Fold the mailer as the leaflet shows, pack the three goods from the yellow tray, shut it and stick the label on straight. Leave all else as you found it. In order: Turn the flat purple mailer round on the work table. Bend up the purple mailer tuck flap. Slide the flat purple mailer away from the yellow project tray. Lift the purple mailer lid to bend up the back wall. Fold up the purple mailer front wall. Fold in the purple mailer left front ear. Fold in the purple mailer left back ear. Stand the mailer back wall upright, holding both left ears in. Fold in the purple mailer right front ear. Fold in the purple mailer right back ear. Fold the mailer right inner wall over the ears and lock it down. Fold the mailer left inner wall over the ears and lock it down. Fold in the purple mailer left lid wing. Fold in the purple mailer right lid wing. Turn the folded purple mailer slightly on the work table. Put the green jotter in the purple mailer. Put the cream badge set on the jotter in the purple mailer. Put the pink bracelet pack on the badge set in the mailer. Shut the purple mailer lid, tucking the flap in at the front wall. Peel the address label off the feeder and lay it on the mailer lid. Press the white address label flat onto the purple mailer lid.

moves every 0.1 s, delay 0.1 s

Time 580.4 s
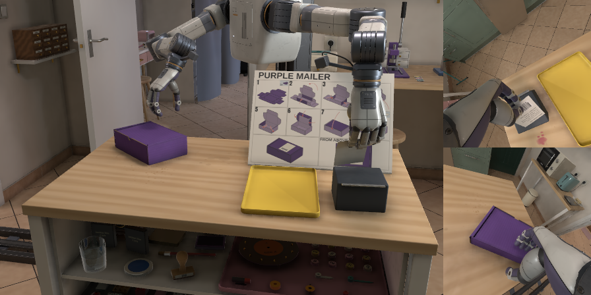C520 R451605632514599498417511445051t515514624i521580625m504580625r488581622l473583609e437565724 L575593513502588548503452588000t516458622i521448625m505450624r487453622l473442609e601534590

hold
hold
hold
hold
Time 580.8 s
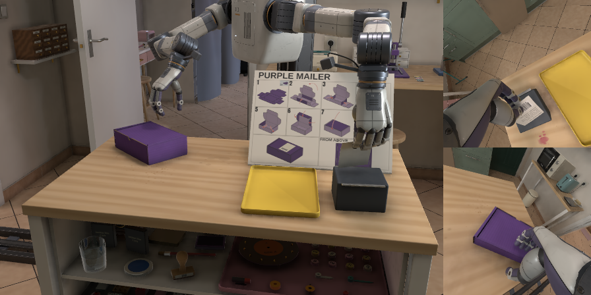C520 R454604632514599498417511445051t515514624i521580625m504580625r488581622l473583609e438565724 L577593513502588548504452588000t516458622i521448625m505450624r487453622l473442609e602534589

hold
Lt501471485m501515490
hold
hold
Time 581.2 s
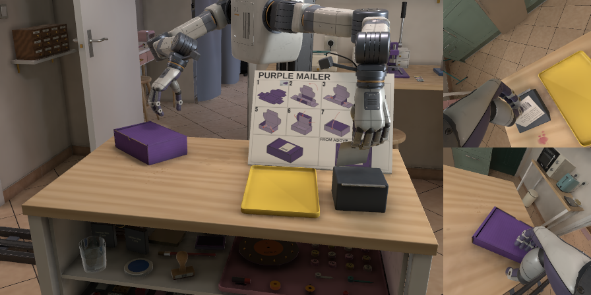C520 R453605632514599498417511446051t515514624i521580625m504580625r488581622l473583609e438565724 L577593513502588548504452588000t516458623i521448625m504450624r487453622l473442609e602534589

R500500501 L478499514501504500500
R501499501500499500500 L456498527503507500500
R501499501 L446497533504509500500
R500499501500499500500 L447496533504509499500
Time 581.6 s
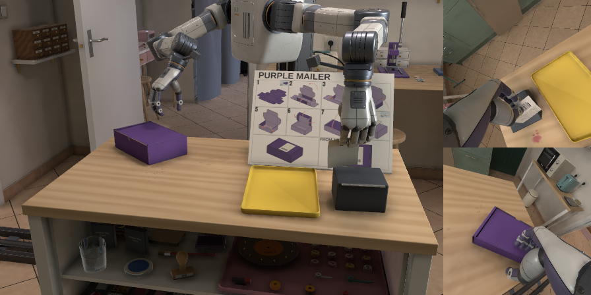C520 R453604632514599498417511445051t515514624i521580625m504580625r488581622l473583609e437565725 L568593518504587549508451587000t516458623i521448625m504450624r487453622l473442609e603534590

R501499501500499500500 L447497533504509500500
R501499501500499500500 L447497533504509500500
R502499501500499500500 L447497533504509500500
R501498501500498500500 L446497534504509500500
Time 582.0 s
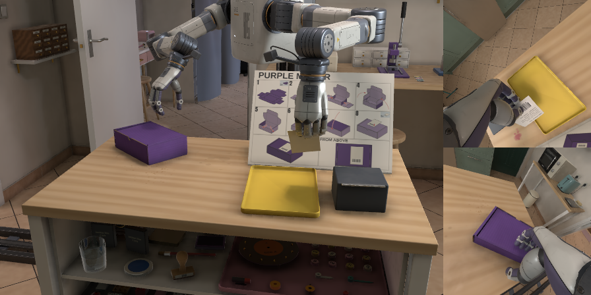C520 R454604633514599498418511444051t515514624i521580625m504580625r488581622l473583609e437565725 L542591533513584553521446581000t516458623i521448625m504450624r487453622l473442609e597533587

R501499501 L447497533504508500500
R501499501500499500500 L447497533504508500500
R502499501500499500500 L448498532504509500500
R501499501500499500500 L447499534504509500500
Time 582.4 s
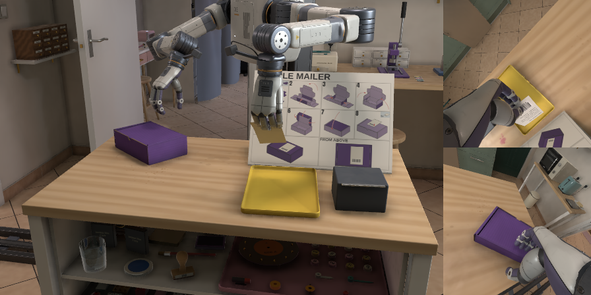C520 R454604633514599499419511442051t515514624i521580625m504580625r488581622l473583609e437565725 L522590545519581555529442576000t516458623i521448625m504450624r487453622l473442609e590532583

R501499501500499500500e500501501 L448499535504509500500e465496490
R501499502500499500500e499499501 L450501535503509500500e464495492
R501499502500499500500 L450502537503509500500e461496493
R501499501500499500500 L452505539504508500500e460499495
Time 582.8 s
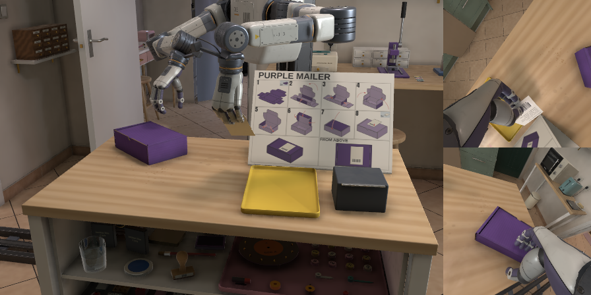C520 R455603634514599499420511441051t515514624i521580625m504580625r488581622l473583609e436564726 L497590561528578556540438567000t516458623i521448625m504450624r487453622l473442609e570531578

R501499501500499500500 L451506539504509500500e457500497
R501499501500498500500 L452507539504509500500e454501499
R500499501 L452506540504509500500e453502502
R501499501500499500500 L452506540503508500500e453503505
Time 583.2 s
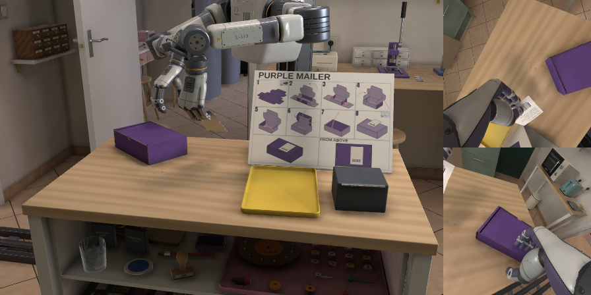C520 R455603634514599499421511439051t515514624i521580625m504580625r488581622l473583609e436564726 L479592575534575556547434559000t516458623i521448625m504450624r487453622l473442609e556531577

R501499501500499500500 L452506540503509500500e450503509
R501498501500499500500 L452506539504509500500e449503512
R501499501500499500500 L453506539504508500500e449504516
R501499501500499500500 L453507540503508500500e450505520
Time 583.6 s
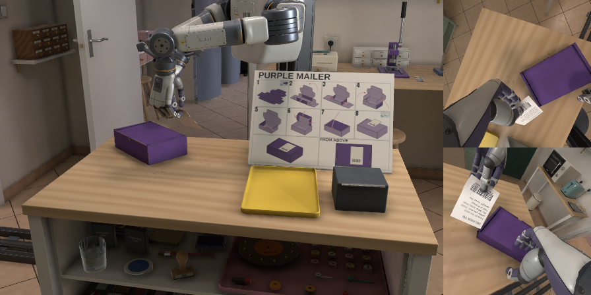C520 R456602635514599500422511438051t515514624i521580625m504580625r488581622l473583609e436564727 L456595593543572555555431547000t516458623i521448625m504450624r487453622l473442609e529533581

R501499502500499500500 L452506540503509501500t500471485m502515490
R501498502500499500500 L456506537503508500500
L473503524502505500500
L491502508
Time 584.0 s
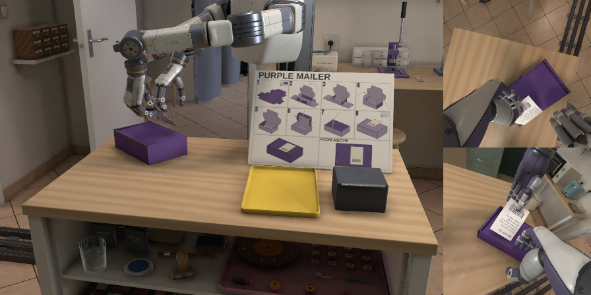C520 R456602635514599500423510437051t515514624i521580625m504580625r488581622l473583609e435564727 L437597609550569553560429537000t515458623i521448625m503450623r487453622l473442609e510536591

hold
hold
hold
hold
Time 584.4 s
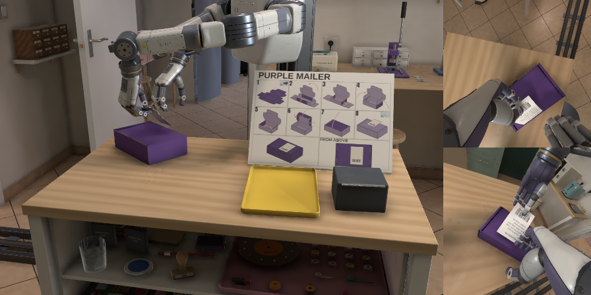C520 R456601635513599500423510437051t515514624i521580625m504580625r488581622l473583609e435564727 L436597609549569553560429537000t515458623i521448625m503450623r487453622l473442609e510536591

hold
R499500500 L500499500
hold
hold
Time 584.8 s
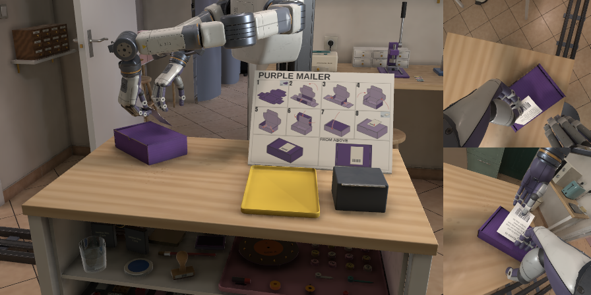C520 R456602635514599500423511437051t515514624i521580625m504580625r488581622l473583609e435564727 L436597609549569553560429537000t515458623i521448625m503450623r487453622l473442609e510536591

hold
R501503494 L500506499505500499500
R503505487 L501512499509500497500
R504506483 L501516498
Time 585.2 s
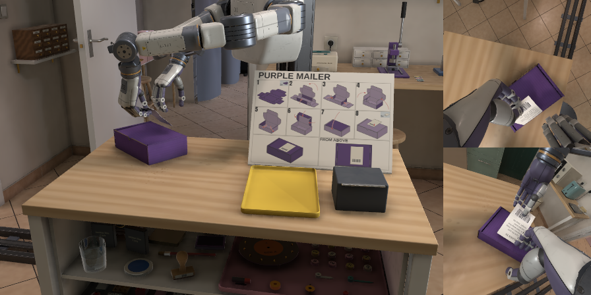C520 R456603633514599500423511437051t515514624i521580625m504580625r488581622l473583609e437564725 L436599609551565557559426532000t515458623i521448625m503450623r487453622l473442609e509538591

R503505483 L500515499
R502505484e504492487 L499513500
R503505485e502485486 L498512499500500500500
R500506487e500483489 L497512497
